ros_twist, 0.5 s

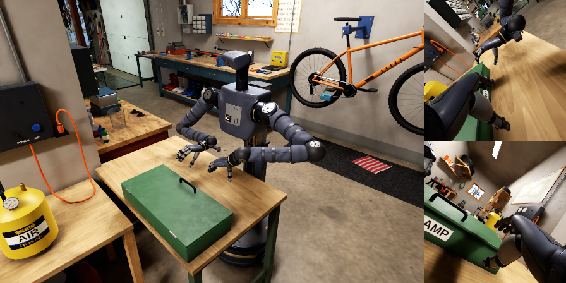R 421 -83 135, 74 0 -67, 67 1 74, 79, tips 15 0 125, 21 94 126, 4 94 126, -13 95 122, -27 94 107. L 371 163 153, 2 -17 -99, -15 97 -17, 96, tips 15 9 124, 21 -101 126, 4 -103 126, -13 -103 122, -28 -101 104. Base. Camera 1134 964 926, -59 -67 -46, -74 67 -2

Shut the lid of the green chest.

right_twist: {linear: {x: -0.034, y: 0.000, z: 0.037}, angular: {x: 0.01, y: 0.08, z: 0.00}}
right_gripper: {position: 0.096}
right_thumb: {thumb_x: 0.000, thumb_y: -0.011, thumb_z: -0.002}
right_index: {index_x: 0.000, index_y: 0.010, index_z: -0.002}
right_middle: {middle_x: 0.000, middle_y: 0.013, middle_z: 0.001}
right_ring: {ring_x: 0.000, ring_y: 0.010, ring_z: -0.001}
right_little: {little_x: -0.002, little_y: 0.011, little_z: -0.006}
left_twist: {linear: {x: 0.000, y: 0.000, z: 0.000}, angular: {x: 0.00, y: 0.00, z: 0.00}}
left_gripper: {position: 0.096}
left_thumb: {thumb_x: 0.000, thumb_y: 0.006, thumb_z: 0.000}
left_index: {index_x: 0.000, index_y: -0.004, index_z: -0.001}
left_middle: {middle_x: 0.000, middle_y: -0.003, middle_z: 0.000}
left_ring: {ring_x: 0.000, ring_y: -0.007, ring_z: 0.000}
left_little: {little_x: 0.002, little_y: -0.003, little_z: -0.001}
cmd_vel: {linear: {x: 0.000, y: 0.000}, angular: {z: 0.000}}
